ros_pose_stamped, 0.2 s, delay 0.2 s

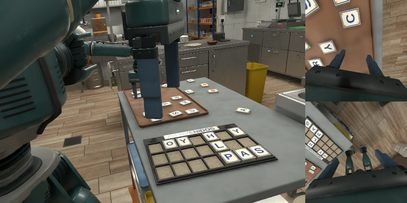R 412 -61 301, 0 0 -100, 0 -100 0, 110. L 143 567 60, 0 -1 -100, -99 -11 1, 65. Base. Camera 488 -353 404, -29 89 -36, 96 28 -9
right_pose: {position: {x: 0.4119, y: -0.0614, z: 0.3012}, orientation: {x: -1.000, y: 0.000, z: 0.000, w: 0.000}}
right_gripper: {position: 0.1100}
left_pose: {position: {x: 0.1434, y: 0.5674, z: 0.0598}, orientation: {x: 0.744, y: -0.668, z: 0.000, w: 0.003}}
left_gripper: {position: 0.0647}
base: {forward: 0.0000, left: 0.0000, turn_left: 0.000}

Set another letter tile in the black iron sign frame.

right_pose: {position: {x: 0.4120, y: -0.0612, z: 0.3018}, orientation: {x: -1.000, y: 0.000, z: 0.000, w: 0.000}}
left_pose: {position: {x: 0.0882, y: 0.6582, z: 0.0572}, orientation: {x: 0.846, y: -0.533, z: -0.003, w: 0.002}}
base: {forward: -0.0001, left: 0.0002, turn_left: 0.000}
